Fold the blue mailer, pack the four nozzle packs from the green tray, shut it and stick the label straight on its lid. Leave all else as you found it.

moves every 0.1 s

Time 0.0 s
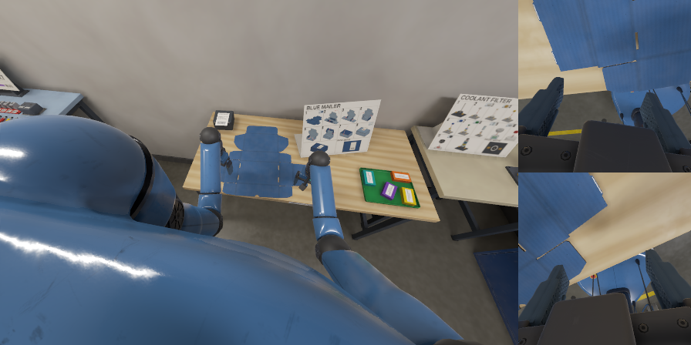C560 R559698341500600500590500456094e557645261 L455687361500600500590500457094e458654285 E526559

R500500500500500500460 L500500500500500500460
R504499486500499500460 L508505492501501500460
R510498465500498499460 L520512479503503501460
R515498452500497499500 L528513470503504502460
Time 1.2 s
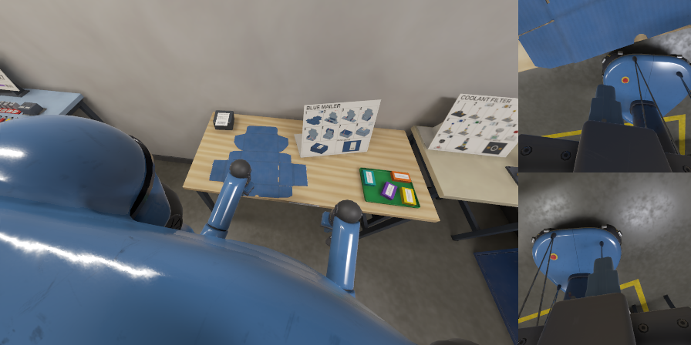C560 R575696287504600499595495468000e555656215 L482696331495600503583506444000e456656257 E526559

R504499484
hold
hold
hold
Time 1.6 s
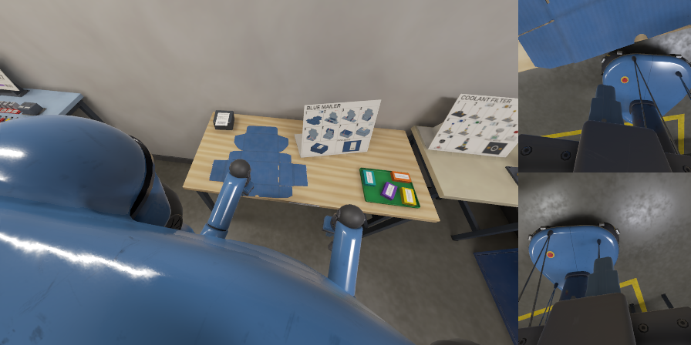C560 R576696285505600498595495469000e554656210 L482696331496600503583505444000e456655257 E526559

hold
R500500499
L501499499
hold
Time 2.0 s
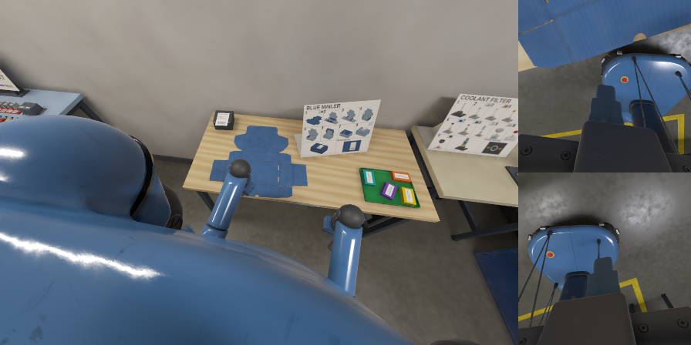C560 R576696285505600499595495469000e554656211 L482695331496600503583505444000e456656258 E526559

hold
hold
B502500504
B508501513
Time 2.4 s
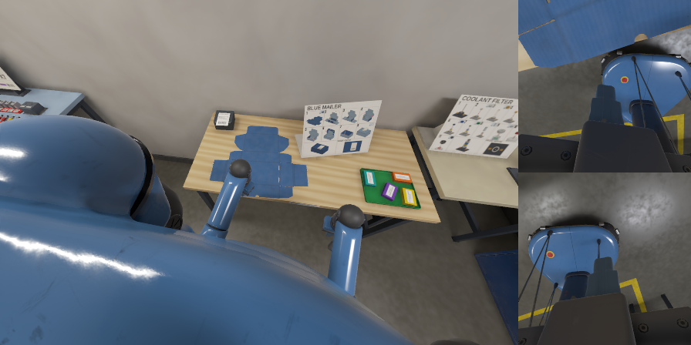C560 R576696285505600498595495469000e554656211 L482695331496600503583505444000e456656258 E526559

B516503525
B524504537
B530505547
B533506554
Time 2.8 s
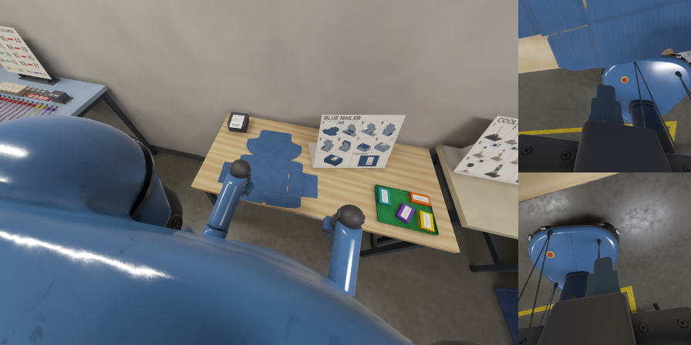C560 R576696285505600499595495469000e553656208 L482695331496600503583505444000e456656256 E526559

B535506557
B535506557
B533506554
B530505549
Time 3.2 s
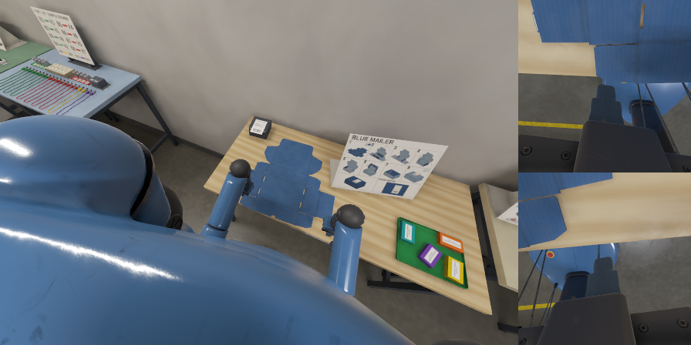C560 R576696285505600498595495469000e553656208 L482696331496600503583505444000e456655256 E526559

B525504541
B518503530
B511502517
hold
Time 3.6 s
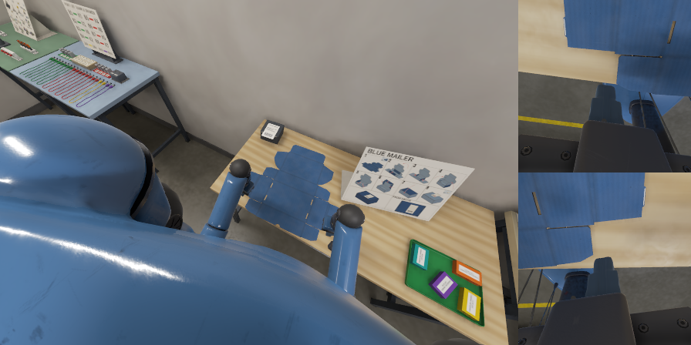C560 R576696285505600498595495469000e554656209 L482696330496600502583505444000e456655256 E526559

hold
hold
hold
hold
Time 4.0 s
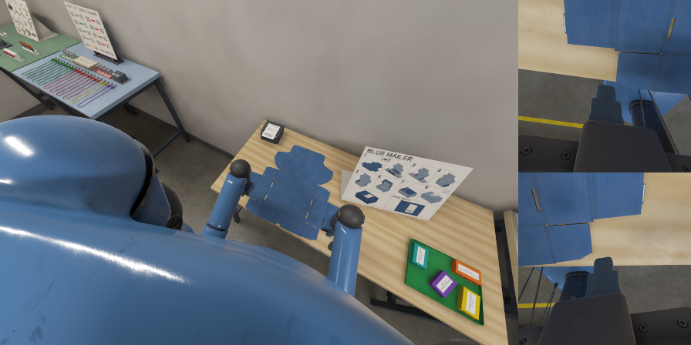C560 R576696286505600499595495469000e554656212 L482695331496600503583505444000e456656258 E526559

hold
hold
hold
hold
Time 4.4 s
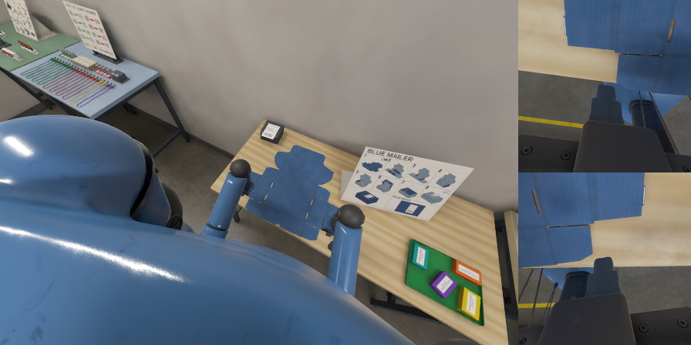C560 R576696285505600498595495469000e554656211 L482696331496600503583505444000e456655257 E526559

E495500
E474501
E442501
E411502
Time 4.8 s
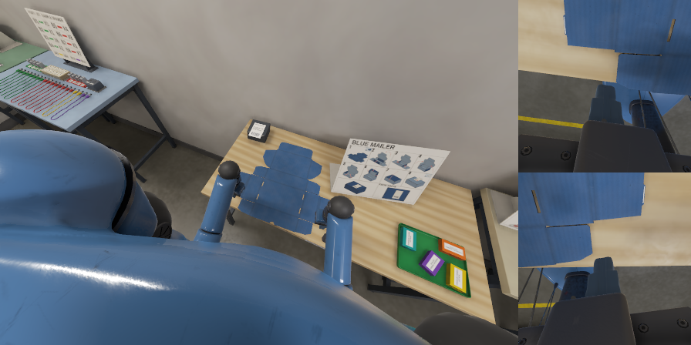C560 R567696296505600499598495483000e556656219 L468695327495600502590505457000e452655250 E517559

E393503
E395503
E415502
E448501
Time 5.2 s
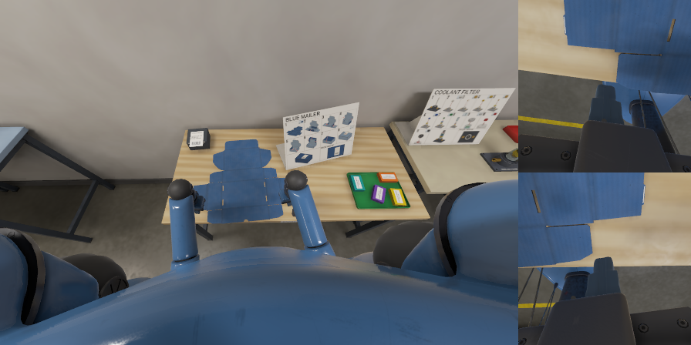C560 R533695317505600501597495526000e556655243 L430695304495600500600505499000e448655228 E493560

hold
hold
hold
hold
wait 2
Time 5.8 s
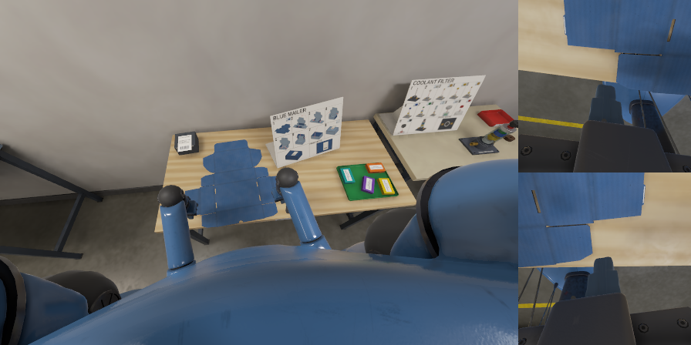C560 R529695318505600502595495531000e555655246 L426695300495600500600505504000e448655225 E490560

R500519501 L500519500
R500538501 L500538500
R500543501500499500500 L499544500
R500541501 L499541500
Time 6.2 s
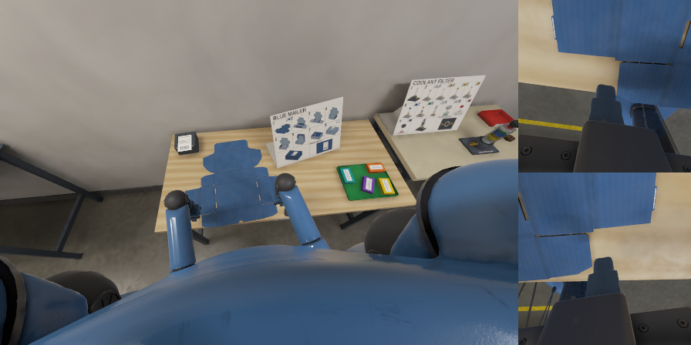C560 R529706319505600501595495531000e556655244 L426706300495600499600505504000e449655223 E490560

R499531501 L501531500
R498518500 L503518500
R495508499 L505508501
R493502498 L507502501
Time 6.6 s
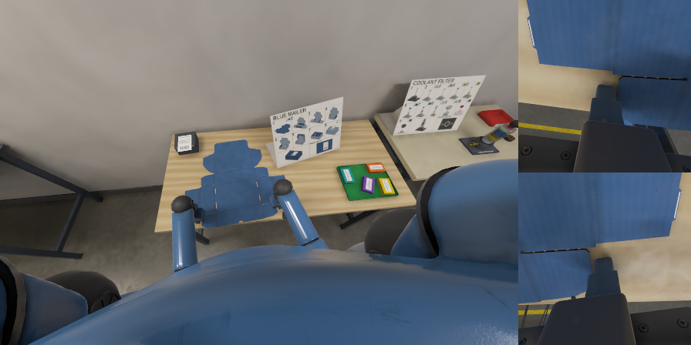C561 R528718319505600501595495531000e556655245 L427718300495600500600505504000e449655223 E490560

R492500498 L507499501
R494500499 L506499501
R495498499503499502500 L505498501503500500500
R496496499506499503500 L504496501507501499500
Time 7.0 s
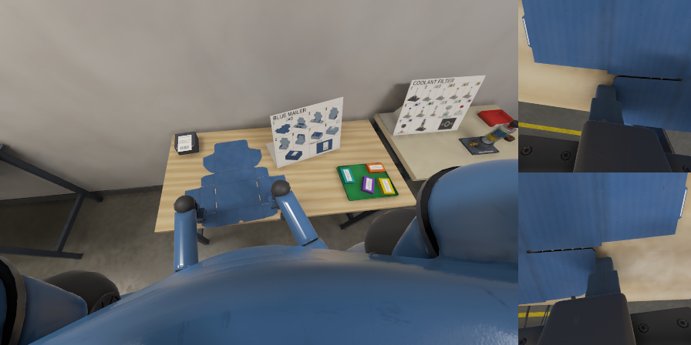C561 R527718319506600504595493531000e556655244 L429718301493600501600507505000e449655222 E490560

R496494499509499505500 L504494500510501499500
R496492500512498506500 L504493500513501499500
R496492500513498506500 L505492500514502499500
R495491499512500505500 L505491501513501499500
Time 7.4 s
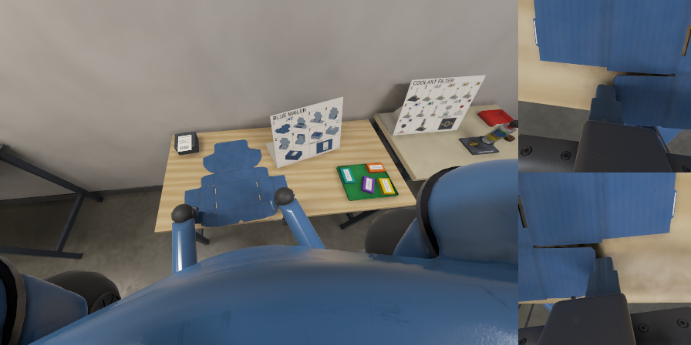C560 R526715319500598520595494531000e561654235 L429715301492598518600507505000e451653212 E490560

R494490498507507504500 L506490501508494499500
R493489498503513502500 L507489500503487499500
R492488499501512501500 L508489501501487499500
R491487499500509501500 L508489501500490498500
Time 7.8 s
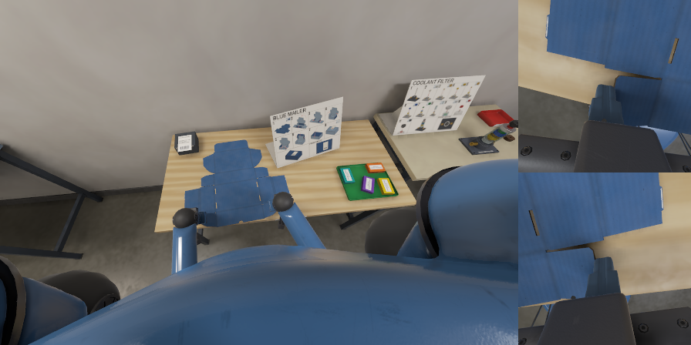C560 R525711318502596527598493518000e564653234 L430711301489596524598507518000e450652208 E490560

R489487498499505502500 L510488501500495498500
R488488498 L512488502
R485490498499499504500 L514490503501501496500
R483491498499498506500 L516492503501502494500
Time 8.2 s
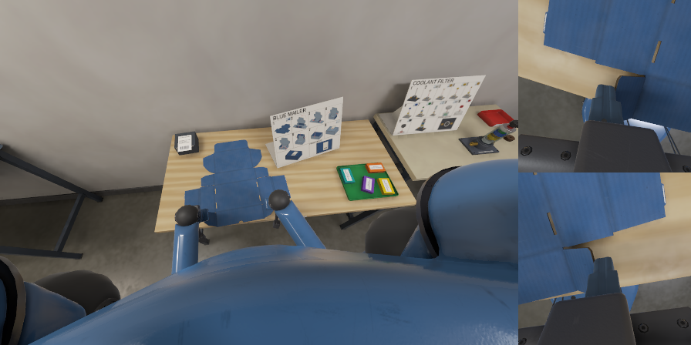C560 R520705317501597526599496512000e564653236 L435705302490596524597504524000e449652208 E490560

R481494497497498506500 L518494504499502493500
R480497497495498505500 L520497505497502493500
R477502497493496504500 L523501505495504494500
R474506496492495504500 L526506505493505494500
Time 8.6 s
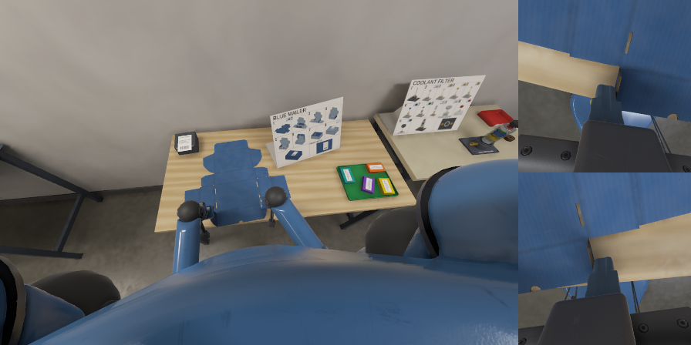C560 R511703316493598519599504516000e561654240 L444703303500598520598496520000e447653212 E490560

R474510495491496503500 L525510505492504494500
R477512496490498503500 L523512504492502494500
R480514497491499503500 L520515504493501493500
R483516497492500503500 L516516503494500494500
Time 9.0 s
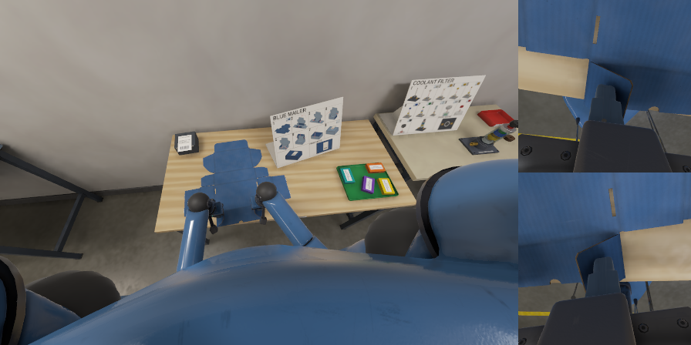C560 R501709314488599505598511519000e556655247 L455709305510599508598489517000e446655220 E490560

R488516498494500502500 L512516502495500496500
R493514499496500501500 L508515501496500498500
R496511499498500500500 L504511501
R498507499499500500500 L502506500
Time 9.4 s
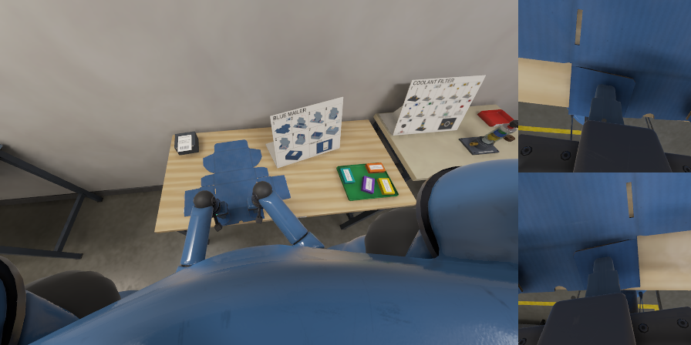C561 R497715313486599498597514518000e553656251 L459715306513599502597486518000e446655225 E490560

R499504500 L501504500
R501501500 L500501500
R505490501 L495490499
R510479502 L490479498
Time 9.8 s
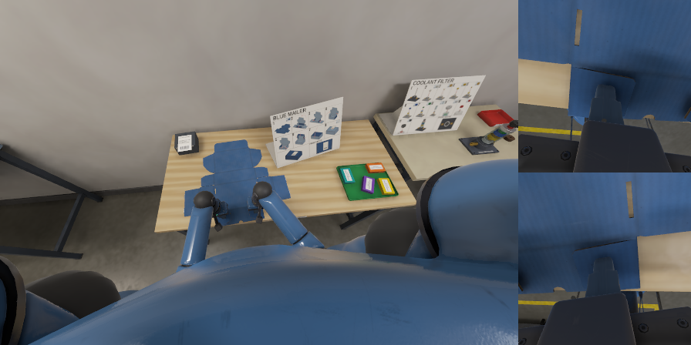C560 R497714313486599497597514518000e554656251 L458714306514599503597486518000e446655224 E490560

R515476503500500498500 L485476497500500502500
R521479503501500495500 L480479496499500504500
R527482504502500491500 L473482495498500508500
R531485509502500489500 L467484498498500511500
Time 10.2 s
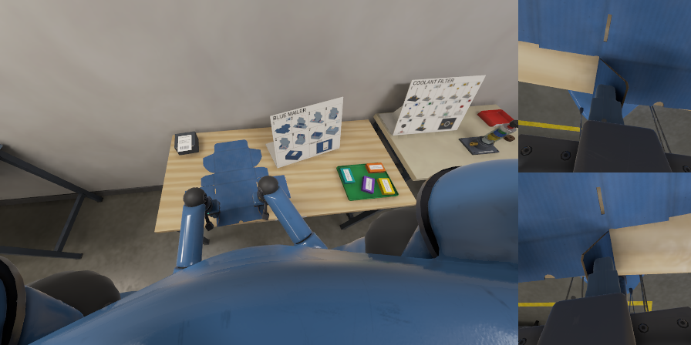C560 R507705315493600499598507518000e554656249 L449705304507600501598493518000e447655224 E490560

R527489525501500493500 L465488513498500508500
R521492541500500497500 L466493531
R514496549500499498500 L469497541500502502500
R509500552500497498500 L473499545500503502500
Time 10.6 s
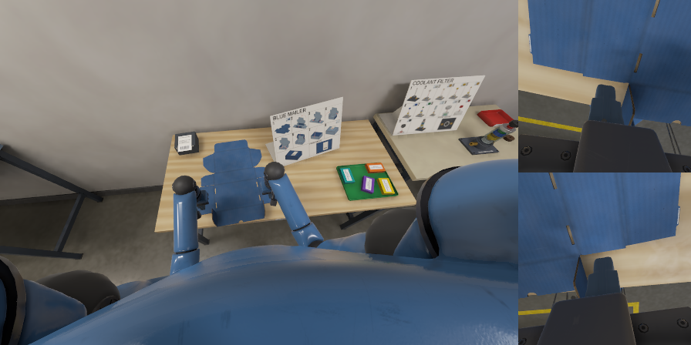C560 R516701328500600500598500519000e549655259 L436701313500600500598500518000e446656238 E490560

R506501552501496498500 L476501546500504502500
R504502551501496498500 L478502546500504502500
R503502550501495498500 L480502546500504502500
R502502551501495498500 L480502547500505502500
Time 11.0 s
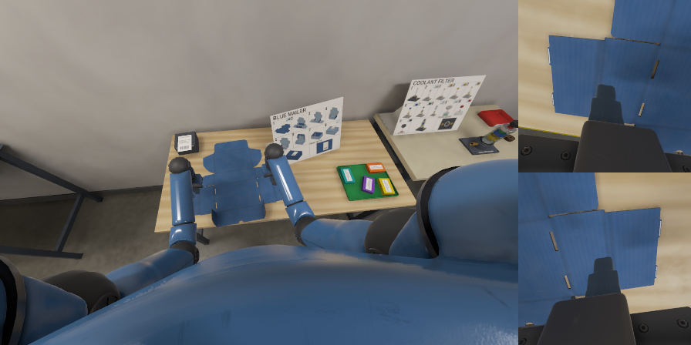C560 R518702353503600500597497526000e543651278 L424702336498600499599503511000e441652258 E490560

R502503552501495498500 L480503547500505502500
R502503548501495499500 L481503544501505502500
R502501529 L488501526501503502500
L497499508
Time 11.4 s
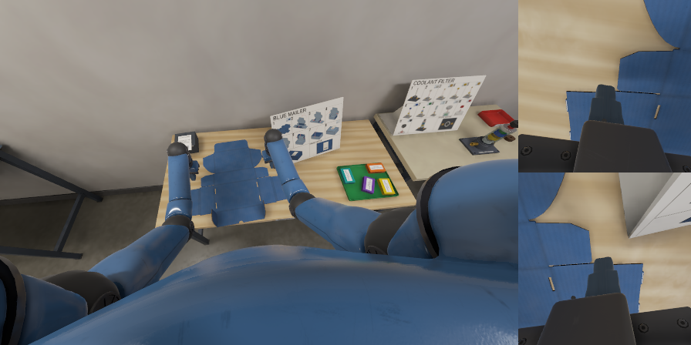C561 R519703371504600501595496532000e540644294 L417703352495600499600505504000e437644274 E490560

L501499499
hold
R500499499501500499500
R499501501
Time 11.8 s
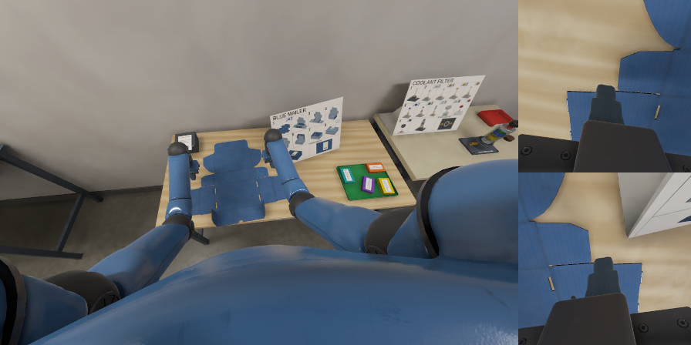C560 R519703372505600502595495532000e540644295 L416703353494600500600506504000e437645276 E490560

R499501501500500500500 L499501502
L499501502
hold
hold
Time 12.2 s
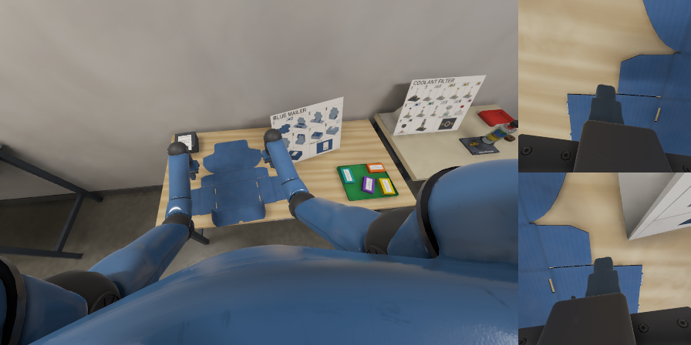C561 R519703372505600502595495532000e540644294 L416704353495600500600506504000e437644275 E490560

R500522499 L501521497
R500542498 L502541497
R499536499 L502536498500500499500
R498520500 L502520501
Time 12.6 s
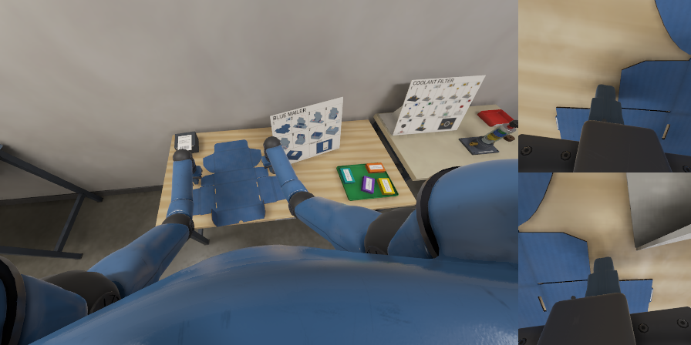C560 R519716371505600501595495532000e539644295 L417716352495600500600505504000e437644276 E490560

R495508499 L505509501
R493502498 L508502500
R492500498 L508500500
R494499499 L506499500
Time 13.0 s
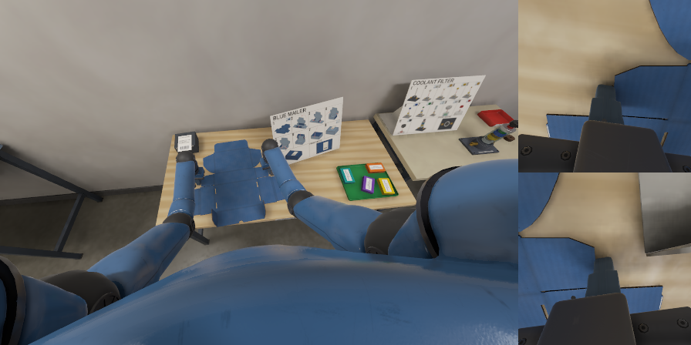C560 R517718371506600502595494532000e538643296 L419718353495600500600505504000e438644276 E490560

R495498500502499502500 L505498501503501500500
R496496500506499503500 L504496501507501499500
R496494499509499505500 L504494501510501499500
R496492498512499506500 L504492500513501499500
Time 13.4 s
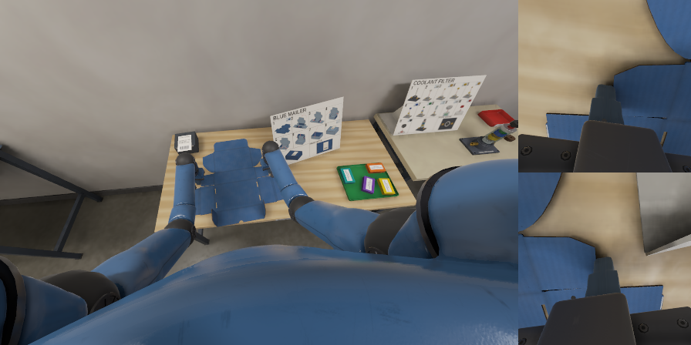C561 R517717371504600508595493531000e540646290 L419717353494600506600506505000e439647270 E490560

R495492498513498506500 L505492500514502499500
R495492498512499505500 L505492500513501499500
R494490499507507503500 L506491500508493500500
R493489498503513502500 L507489500503486499500
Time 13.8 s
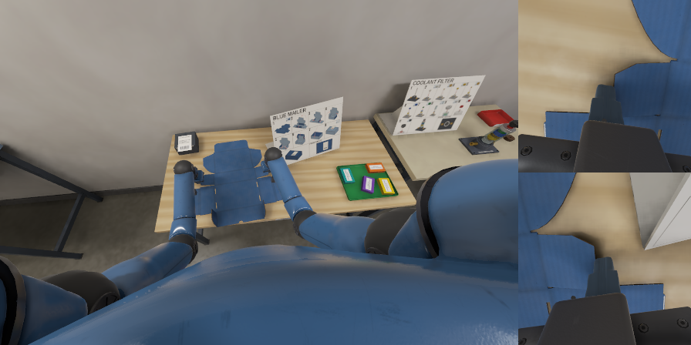C560 R516714371499597525596494529000e543650281 L420713353493597524600506507000e441651261 E490560

R492488498501513501500 L508489501501487499500
R492488498499510501500 L508488501500491499500
R490487498 L510488501500495499500
R488488498 L512488502
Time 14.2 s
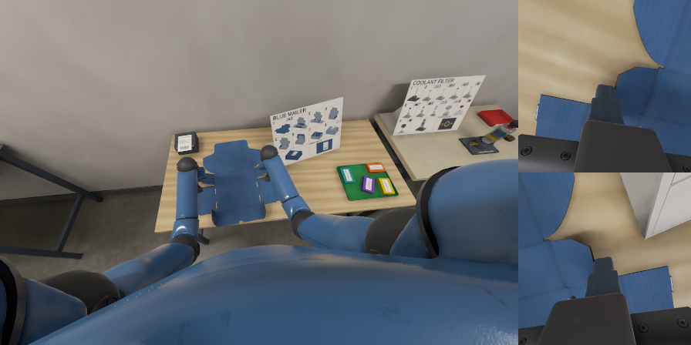C560 R514708370503596526599494512000e541650280 L422708353488596524597506524000e442651260 E490560

R485490497500499504500 L515489503501501496500
R483491497499499506500 L517491503501502493500
R482494497497498506500 L518495504499502493500
R480497497495497505500 L519498505497503494500
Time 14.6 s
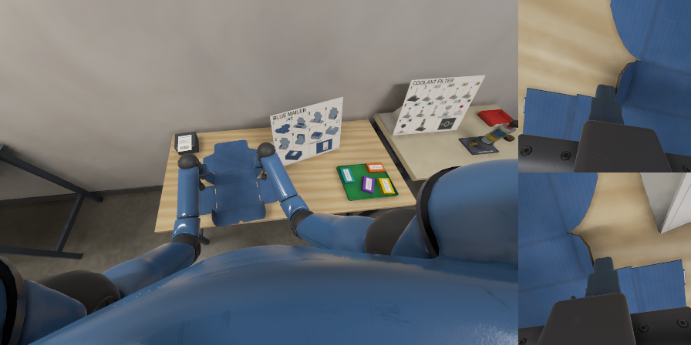C560 R507703369497597525599500513000e540650281 L429703354494597525597500523000e443651262 E490560

R477502497493496504500 L523502505495504494500
R474507496491495503500 L526506505493505494500
R474510495490496503500 L525510504492504494500
R477511495491498503500 L523512504492502493500
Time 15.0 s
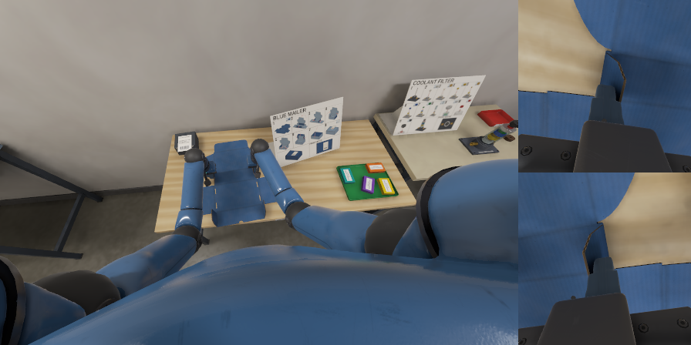C560 R495706367490599511598508519000e536646288 L440706357505599515598492517000e444648268 E490560

R481514496492500503500 L520514503493501494500
R484516497492500504500 L516516503494500495500
R488516498494500502500 L512516502495500496500
R492514499496500500500 L508514502496500498500
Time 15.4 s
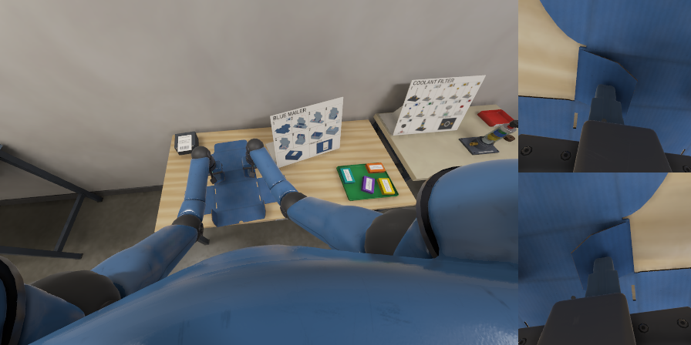C560 R488713365486599500597514518000e531642295 L448713358513599505598486517000e444645276 E490560

R495510499498500500500 L504510501
R498506499 L502506500
R500504499500500500500 L501504499
R501501500 L500501499
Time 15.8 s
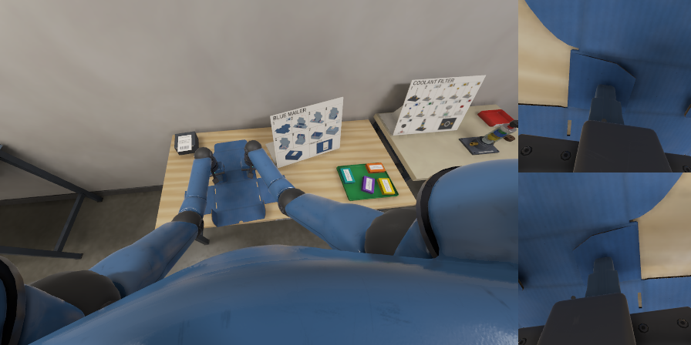C561 R487716365486599498597514518000e530641297 L449716358514599503597486518000e445644278 E490560

R505490501 L495490499
R510479502 L490479498
R515476503500500498500 L484476497499500502500
R521479503501500496500 L479479496499500504500
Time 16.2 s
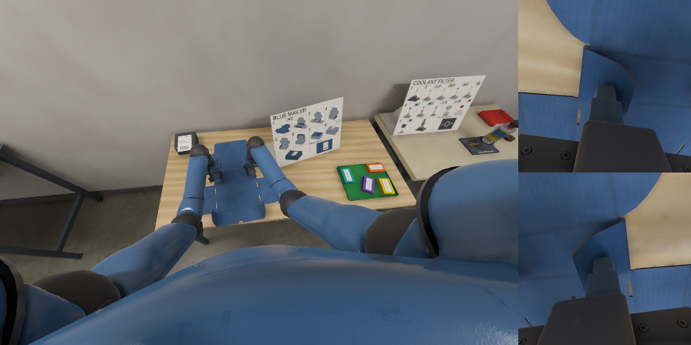C561 R491709366488599498598513518000e532642295 L445709357513599502598487518000e443644276 E490560

R528482505502500492500 L473482495499500508500
R531483506502500489500 L469483494498500511500
R525482505501500492500 L475482496498500508500
R516482503 L484482497
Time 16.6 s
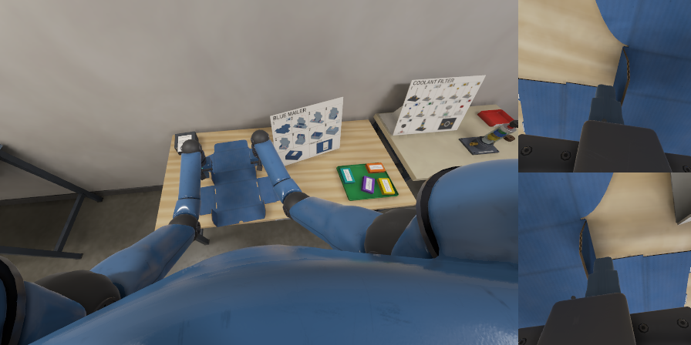C560 R503701368499600500598501518000e535643294 L433701355501600500598499518000e442645275 E490560

R508489501 L492488498
hold
hold
hold
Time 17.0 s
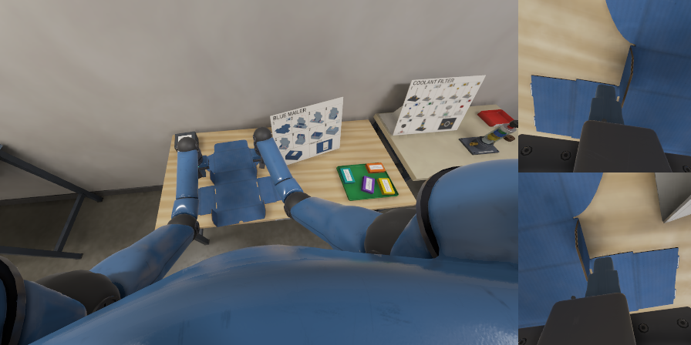C560 R505698368500600500598500518000e535643294 L431698355500600500598500518000e441645275 E490560

R500499500
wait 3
L500499500
hold
hold
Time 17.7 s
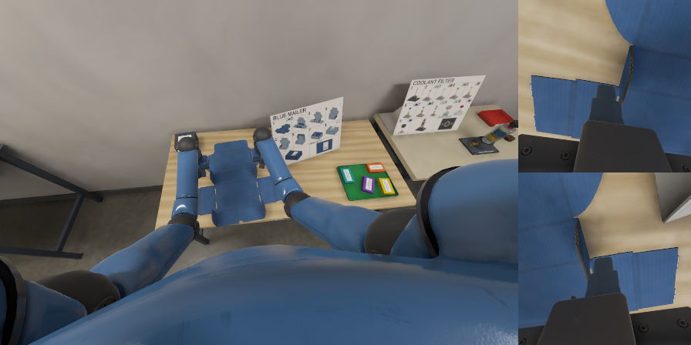C560 R505698368500600500598500518000e535643294 L431698355500600500598500518000e441645275 E490560

hold
R498494503493500499540 L502491489504514502540
R494488505486500498500 L504484479508528503540
R489489505485500497500 L506486476507533503540
